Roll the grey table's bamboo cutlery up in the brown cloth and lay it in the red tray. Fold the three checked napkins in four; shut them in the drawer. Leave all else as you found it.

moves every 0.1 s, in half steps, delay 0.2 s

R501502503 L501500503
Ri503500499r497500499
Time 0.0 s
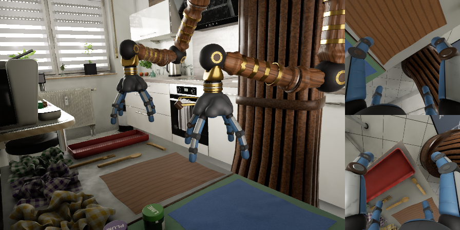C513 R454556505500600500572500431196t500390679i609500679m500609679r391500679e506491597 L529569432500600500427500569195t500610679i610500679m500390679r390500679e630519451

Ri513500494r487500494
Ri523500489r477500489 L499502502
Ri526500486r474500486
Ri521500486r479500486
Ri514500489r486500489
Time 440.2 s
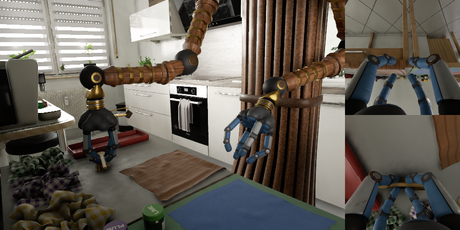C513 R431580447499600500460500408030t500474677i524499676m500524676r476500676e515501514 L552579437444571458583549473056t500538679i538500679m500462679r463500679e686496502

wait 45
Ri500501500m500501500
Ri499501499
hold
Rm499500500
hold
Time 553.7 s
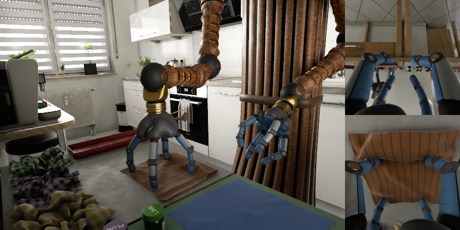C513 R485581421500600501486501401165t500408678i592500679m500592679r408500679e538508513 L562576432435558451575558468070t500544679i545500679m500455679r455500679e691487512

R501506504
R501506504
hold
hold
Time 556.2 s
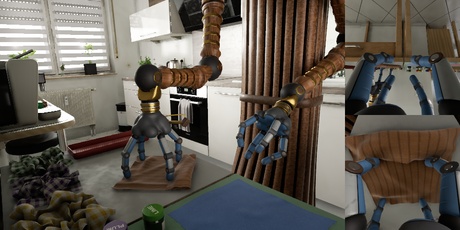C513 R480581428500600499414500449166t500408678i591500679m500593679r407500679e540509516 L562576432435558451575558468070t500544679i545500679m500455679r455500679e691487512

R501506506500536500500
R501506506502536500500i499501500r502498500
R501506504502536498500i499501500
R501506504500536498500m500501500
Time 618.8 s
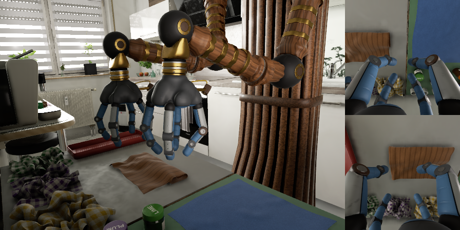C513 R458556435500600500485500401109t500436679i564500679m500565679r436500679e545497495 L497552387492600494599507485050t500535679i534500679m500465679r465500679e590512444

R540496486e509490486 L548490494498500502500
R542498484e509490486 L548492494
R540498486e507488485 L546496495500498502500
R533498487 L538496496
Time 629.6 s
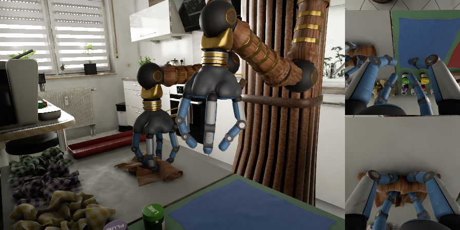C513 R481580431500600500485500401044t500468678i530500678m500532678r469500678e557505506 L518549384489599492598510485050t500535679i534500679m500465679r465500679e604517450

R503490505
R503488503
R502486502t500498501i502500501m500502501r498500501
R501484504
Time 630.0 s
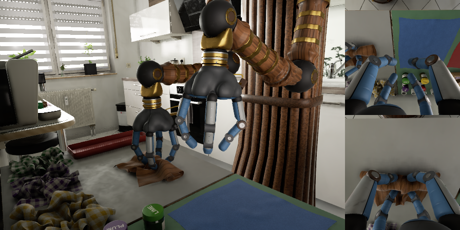C513 R481579431500600500485500401044t500468678i531500678m500532678r469500678e557505506 L518549384489599492598510485050t500535679i534500679m500465679r465500679e604517450

R501486504
R501492504i501500500m500501500
hold
hold
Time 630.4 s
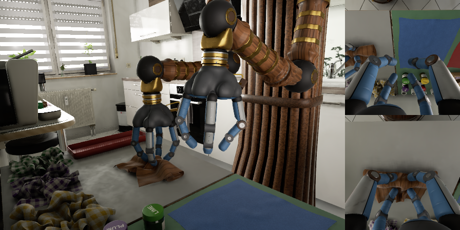C513 R481575431500600500485500401047t500467679i533500679m500533679r467500679e558505506 L518549384489599492598510485050t500535679i534500679m500465679r465500679e604517450

R501500504
hold
R502500502
hold
hold
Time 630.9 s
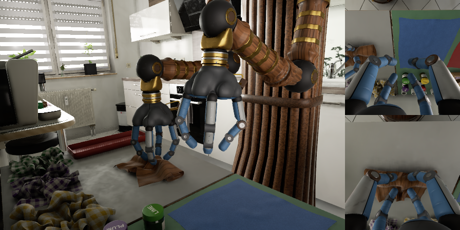C513 R481574431500600500485500401048t500466679i533500679m500534679r467500679e558505506 L518549384489599492598510485050t500535679i534500679m500465679r465500679e604517450

hold
R496506501503500497500
R490512498506500491500
R492514498504500491500
R498514500504498493500
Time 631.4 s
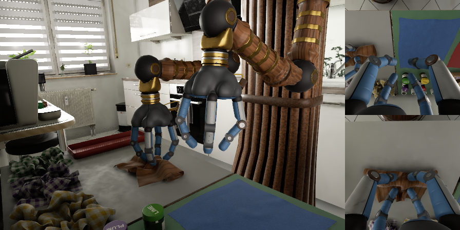C513 R480576431503600503485503401048t500466679i533500679m500534679r467500679e555503502 L518549384489599492598510485050t500535679i534500679m500465679r465500679e604517450

R503516503503498495500
R503516507503500497500
R503510505
R502504502
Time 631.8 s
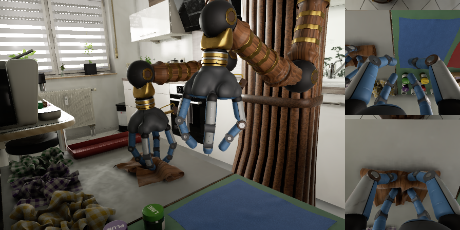C513 R480579430507600505486506401048t500466679i533500679m500534679r467500679e553501500 L518549384489599492598510485050t500535679i534500679m500465679r465500679e604517450

hold
hold
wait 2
R503504505
R503504505500500498500
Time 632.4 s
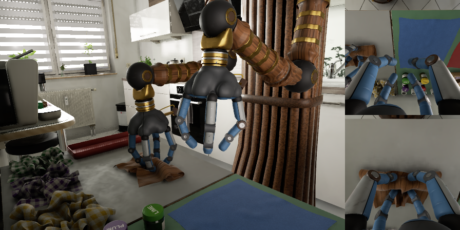C513 R480579430508600506486507401048t500466679i533500679m500534679r467500679e552501499 L518549384489599492598510485050t500535679i534500679m500465679r465500679e604517450

R501504504
hold
hold
hold
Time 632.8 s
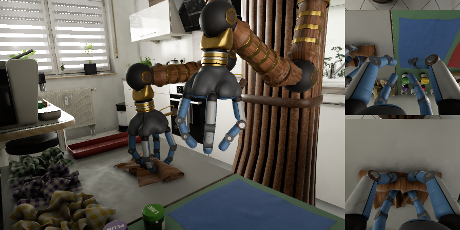C513 R480580431509599506486507401048t500466679i533500679m500534679r467500679e552501499 L518549384489599492598510485050t500535679i534500679m500465679r465500679e604517450

hold
Rt500497500i503500500m500503500r496500500
hold
R502504502m500502500
hold
R501504504t500497500i504500500m500503500r496500500
Ri505500500
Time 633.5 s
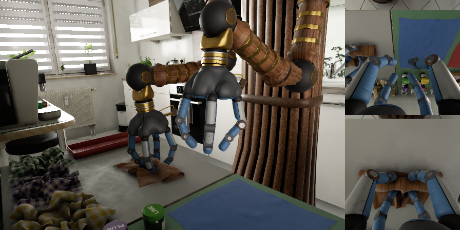C513 R480580431509599506486507401053t500464679i535500679m500536679r464500679e552501499 L518549384489599492598510485050t500535679i534500679m500465679r465500679e604517450

Rr495500500
Ri503500500m500503500
R502504502t500497499i505500500m500506500r493499500
Rt500497500i505500501r494499501
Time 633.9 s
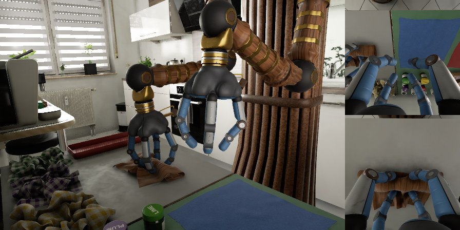C513 R480580431508599506486507401057t500461679i540500679m500538679r461500678e552501499 L518549384489599492598510485050t500535679i534500679m500465679r465500679e604517450

Rm500506501r494500501
Ri503501500
Rt500496500i505501500m500507501r493500502
Rt500496500m501507501r493500502
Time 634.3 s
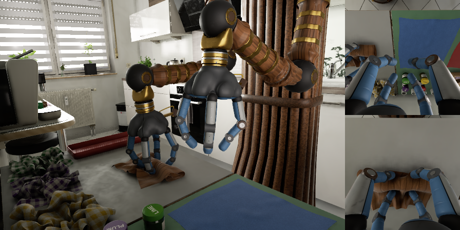C513 R480580430508599506486507401064t500458679i544500679m500542678r457499678e552501499 L518549384489599492598510485050t500535679i534500679m500465679r465500679e604517450

Rt500496500m501507501r493501502
Rt500497500i501500500
Rt500497500i503500500m500507501r491501501
Rt500498500i501500500r491501501
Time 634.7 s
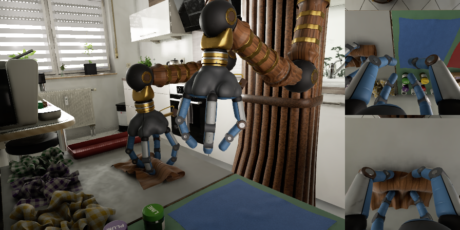C513 R480580430508599506486507401073t500454679i548500679m501547679r455499679e552501499 L518549384489599492598510485050t500535679i534500679m500465679r465500679e604517450

R501504504t500497500i502500500m500508501r489501501
Rm499507501r490501501
R499504504t500496500i503500500m499509500r489501501
hold
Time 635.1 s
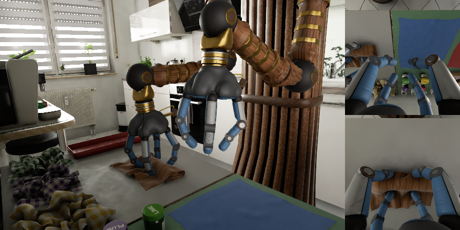C513 R480580430508600506486507401080t500451679i549500679m501551679r449500679e552501499 L518549384489599492598510485050t500535679i534500679m500465679r465500679e604517450

Ri503500500
Rr495500501
R501504504t500497500i503500500m500504500r493500501
hold
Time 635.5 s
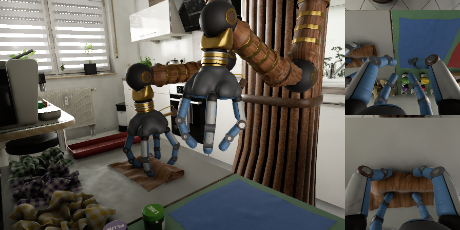C513 R479580430508600506486507401090t500448679i552500679m500558679r444500679e552501499 L518549384489599492598510485050t500535679i534500679m500465679r465500679e604517450

Rt500495500i505500500m500505501r491500501
hold
R502504502
Rm501502501
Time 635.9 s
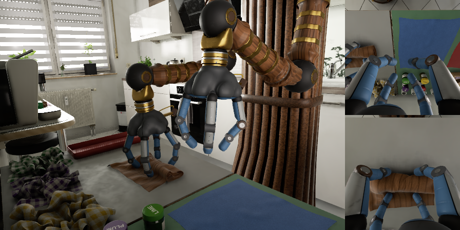C513 R479580430508600506486507401097t500444679i556500679m500560679r440500679e552501499 L518549384489599492598510485050t500535679i534500679m500465679r465500679e604517450

R501504504t500497500i503500500m501505500r492500501
R501504504
Rr493499501
Rm501501500r495499501
Rt500497500i503500500m500501500r493499500
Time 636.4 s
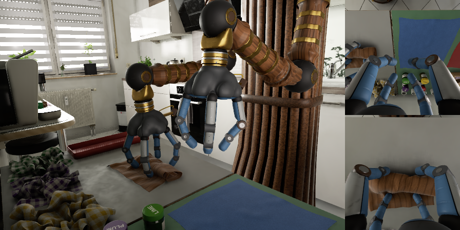C513 R479580430508600506486507401103t500440679i560500679m500562679r437501679e552500499 L518549384489599492598510485050t500535679i534500679m500465679r465500679e604517450

R501504504
hold
hold
Rt500496500i504500500m501504500r494499501
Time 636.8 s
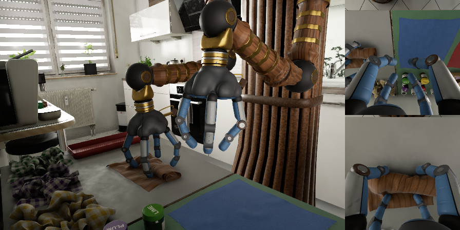C513 R479580430508600506486507401107t500437679i562500679m500564679r433500679e551500499 L518549384489599492598510485050t500535679i534500679m500465679r465500679e604517450

R501504504
Rm501504500
Rm500501500
Rt500498500i503500500m500502500r494500500
hold
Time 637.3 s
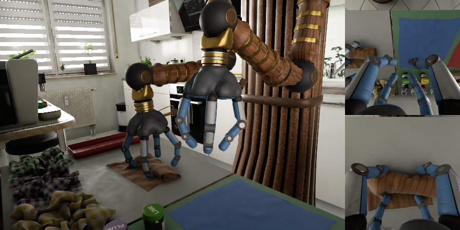C513 R479580430508600506486507401114t500434679i566500679m500567679r432499679e551500499 L518549384489599492598510485050t500535679i534500679m500465679r465500679e604517450

Rr494501500
Rt500499500
R501504504r497501500
hold
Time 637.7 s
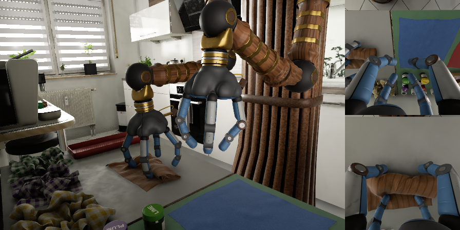C513 R479580430508600506486507401117t500432679i568500679m500568679r429499679e551500499 L518549384489599492598510485050t500535679i534500679m500465679r465500679e604517450

Rr499501501
hold
R501496504500500500500r500501501
R501494504
R502488502498502502500r502500500
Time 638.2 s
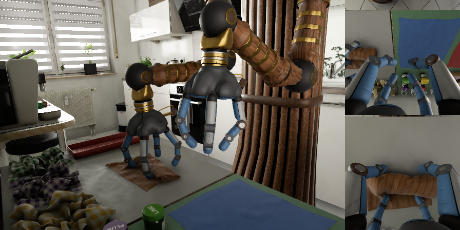C513 R479580430508600506486507401118t500432679i568500679m500569679r428500679e551500499 L518549384489599492598510485050t500535679i534500679m500465679r465500679e604517450

R502478502496502501500r503500499
R502472502495504503500
R499468504497506503500
R499470504497512503500
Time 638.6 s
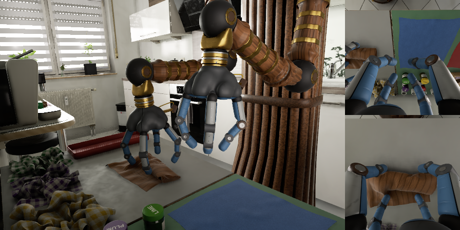C513 R479576430506600504485505401118t500432679i568500679m500569679r430500679e552501500 L518549384489599492598510485050t500535679i534500679m500465679r465500679e604517450

R499472504497522503500
R497474505499526504500
R497476505499526504500
R496480507499526504500e501482474
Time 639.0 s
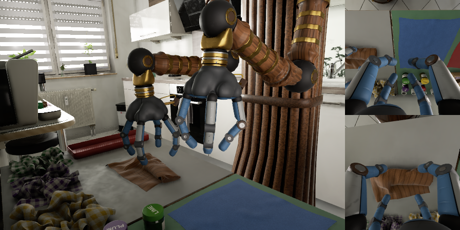C513 R478569430503600501472502404118t500432679i568500679m500569679r431500679e555501500 L518549384489599492598510485050t500535679i534500679m500465679r465500679e604517450

R496484507497526503500
R499486504498528502500
R499490506500528500500
R499492506502526500500
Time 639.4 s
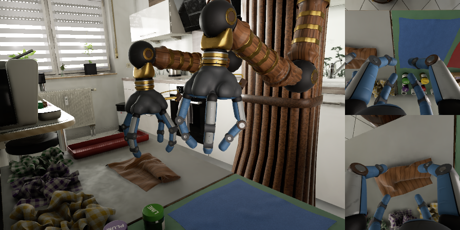C513 R477564430501600499453500412118t500432679i568500679m500569679r431500679e558501499 L518549384489599492598510485050t500535679i534500679m500465679r465500679e604517450

R501496506500526500500
R501496504500526500500
R501496504500526500500
R501496504500526500500
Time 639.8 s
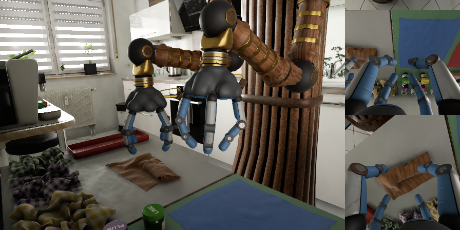C513 R476562431501600499436500424118t500432679i568500679m500569679r431500679e559500498 L518549384489599492598510485050t500535679i534500679m500465679r465500679e604517450

R501498504500524500500
R501500504500518500500e495480474
R501500504500512500500
R503500503500506500500
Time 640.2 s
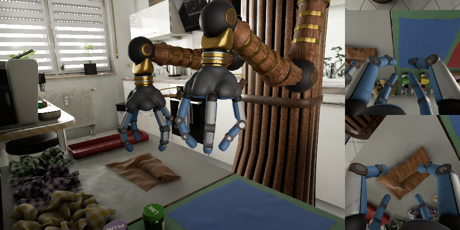C513 R476561431500600499422500437118t500432679i568500679m500569679r431500679e561498496 L518549384489599492598510485050t500535679i534500679m500465679r465500679e604517450

hold
R501502504
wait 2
Rt500498501i504500501m500502501r496500501
R502500502500502500500t500488503i518500501m500512503r480500502
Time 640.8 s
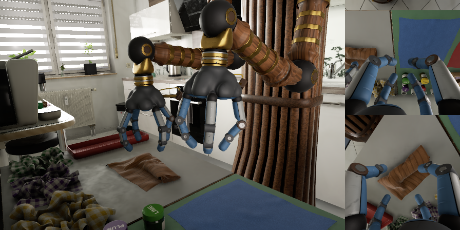C513 R476561431500600500420500440118t500432679i568500679m500569679r431500679e562497495 L518549384489599492598510485050t500535679i534500679m500465679r465500679e604517450

Rt500476503i550500495m500526503r450500495
Rt500468500i562500485m500530500r438500485
Rt500473497i549500482m499528497r452500482
Rt500484497i524500487r477500487
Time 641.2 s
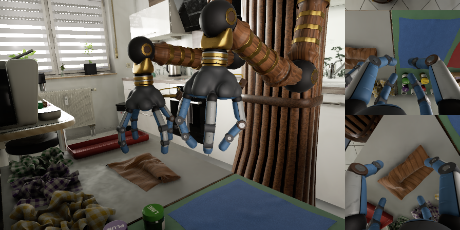C513 R476561431500600500419500441155t500413682i603500679m501587682r396500679e562497495 L518549384489599492598510485050t500535679i534500679m500465679r465500679e604517450

Rt500493498i512500491r486500489
Rt500497499i508500494m500503499
Rt500499500i506500495
Ri504500497
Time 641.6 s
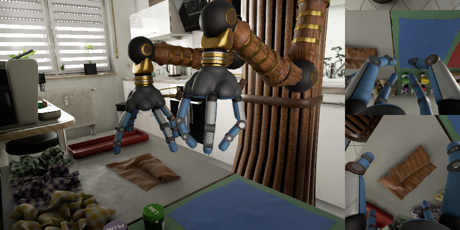C513 R476561431500600500419500441196t500391679i640500662m500609679r358500661e562497495 L518549384489599492598510485050t500535679i534500679m500465679r465500679e604517450

R503502505t500509500i503500498m500494500
R503504505t500513500m500489500
Rt500511500m500488500
R502504502t500508500m500489500
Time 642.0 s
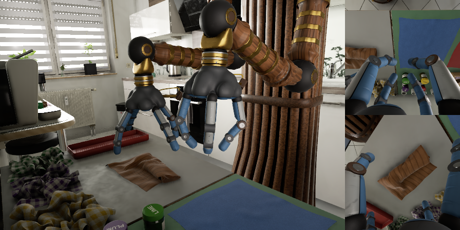C513 R476561431500600500419500441190t500396679i647500657m500606679r355500658e562497495 L518549384489599492598510485050t500535679i534500679m500465679r465500679e604517450

R503506503t500505500m500489500
R503506503500502500500t500505500m500489500
R503506503t500505500m500489500
R503506503t500507500m500488500
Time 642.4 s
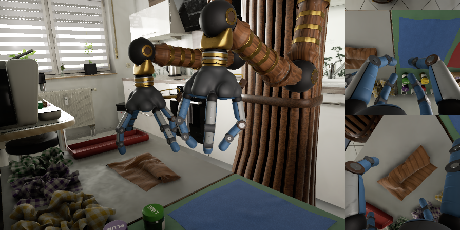C513 R477562431500600500419500441164t500407679i646500657m500591679r355500658e562497495 L518549384489599492598510485050t500535679i534500679m500465679r465500679e604517450

R503508503t500508500m500488500
R503508503500502500500t500508500m500488500
R503506503t500508500m500488500
R503506503t500508500m500488500
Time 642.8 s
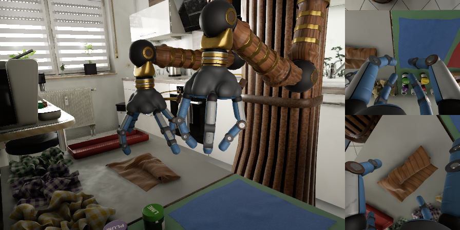C513 R477564431500600500419500442141t500416679i646500657m500576679r355500658e562498496 L518549384489599492598510485050t500535679i534500679m500465679r465500679e604517450

R503508505498502500500t500508500m500488500
R503508505t500508500m500488500
R503506503t500509500m500488500
R503506503t500511500m500488500
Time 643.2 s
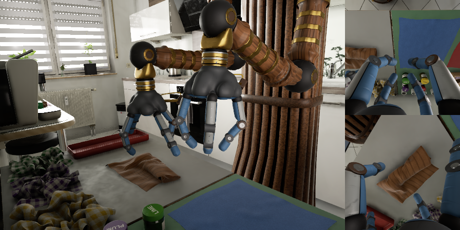C513 R477565431500600500418500443116t500426679i646500657m500562679r355500658e562498496 L518549384489599492598510485050t500535679i534500679m500465679r465500679e604517450

R503508503500502500500t500512500m500495500
R503508503t500512500m500495500
R503506503t500513500
R501506504500502500500t500502499m500496499
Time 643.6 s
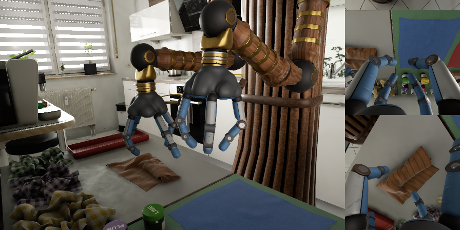C513 R478567431500600500417500444089t500442679i646500657m500550679r355500658e562498496 L518549384489599492598510485050t500535679i534500679m500465679r465500679e604517450

R501508504t500505498i498500502m500491497r503500503
R502508502t500505500i499500500m501500500r499500500
R503506503t500506499i499500501m500496499r501500501
R503506503t500508498i496500503m500491497r505500504
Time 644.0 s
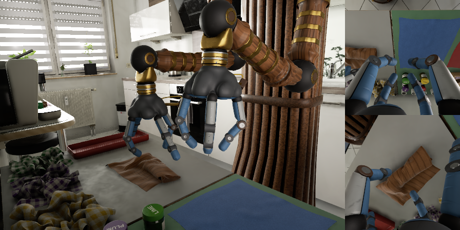C513 R478568431500600500417500445076t500448678i645500658m500544677r355500659e562498496 L518549384489599492598510485050t500535679i534500679m500465679r465500679e604517450

R501506504t500499500i503500497m500502500r499500499
R501506504t500498501m500506502
R503508503t500497502r497500497
R503508503502500498500r495500496
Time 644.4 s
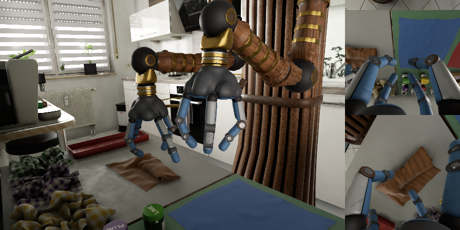C513 R478569431500600500417500445069t500454678i643500660m500542677r360500663e562498497 L518549384489599492598510485050t500535679i534500679m500465679r465500679e604517450

R501508504
R502506502r497500497
R503506503r496500496
R503506503r496500496
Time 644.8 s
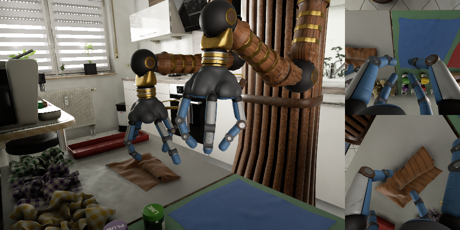C513 R478571431501600501417501445076t500452679i646500658m500547679r357500660e561498496 L518549384489599492598510485050t500535679i534500679m500465679r465500679e604517450

R503508505500502500500r495500496
R501506504
R502506502r496500496
Rr499500498
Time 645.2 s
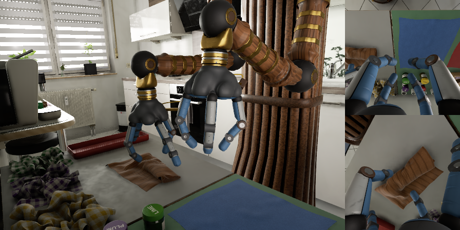C513 R478572431501600501416501445076t500452679i646500658m500547679r355500659e561498497 L518549384489599492598510485050t500535679i534500679m500465679r465500679e604517450

hold
hold
R503504505
R503508505498500500500r500500501
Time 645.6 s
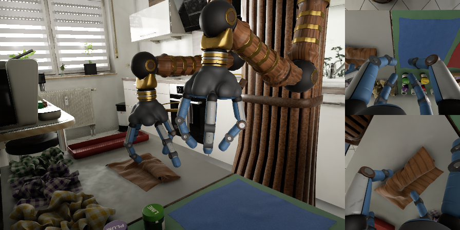C513 R478572430501600501416501445076t500452679i646500658m500547679r355500657e561498497 L518549384489599492598510485050t500535679i534500679m500465679r465500679e604517450

R503514505498500502500
R505518505497500503500r500500501
R505520505497500503500
R503520505497500503500
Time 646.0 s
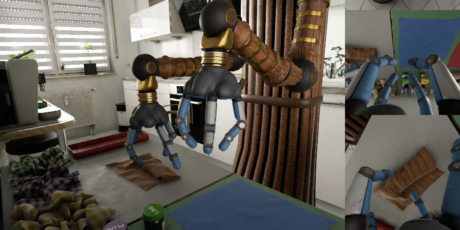C513 R479575430500600500416500445076t500452679i646500658m500547679r354500657e562500498 L518549384489599492598510485050t500535679i534500679m500465679r465500679e604517450

R503520505
R503518505498502502500e491490484
R501514504r498500498
R502508502
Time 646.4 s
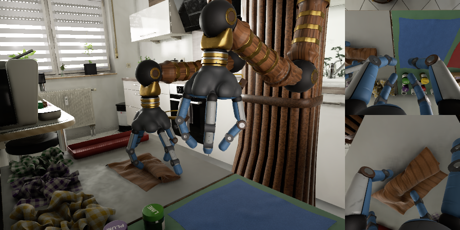C513 R479579431498600499416498445076t500452679i646500658m500547679r355500659e562501500 L518549384489599492598510485050t500535679i534500679m500465679r465500679e604517450

R501504504
hold
hold
hold
R502502502
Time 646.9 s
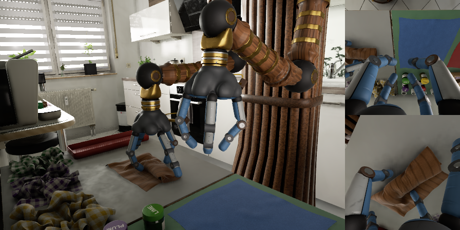C513 R479580431498600498416497446076t500452679i646500658m500547679r356500659e563501500 L518549384489599492598510485050t500535679i534500679m500465679r465500679e604517450

R502504502
hold
R503504505
hold
hold
